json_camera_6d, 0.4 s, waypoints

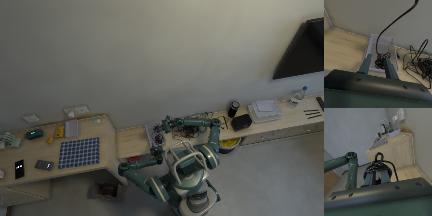R -56 180 1757, -95 32 0, -24 -72 64, 14. L -63 322 1945, -19 -50 85, 97 -25 7, 36. Base. Camera 1998, -7 -50 -86
{"right": {"position": [-0.056, 0.180, 1.757], "rotation": [-0.203, -0.611, -0.765, -0.245, -0.725, 0.644], "gripper": 0.014}, "left": {"position": [-0.063, 0.322, 1.945], "rotation": [-0.181, -0.829, -0.529, 0.965, -0.253, 0.066], "gripper": 0.036}, "base": [0.000, 0.000, 0.000]}

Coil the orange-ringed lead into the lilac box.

{"right": {"position": [-0.056, 0.180, 1.757], "rotation": [-0.202, -0.611, -0.765, -0.245, -0.725, 0.644], "gripper": 0.000}, "left": {"position": [-0.068, 0.309, 1.966], "rotation": [-0.182, -0.829, -0.529, 0.964, -0.255, 0.069], "gripper": 0.030}, "base": [0.000, 0.000, 0.000]}
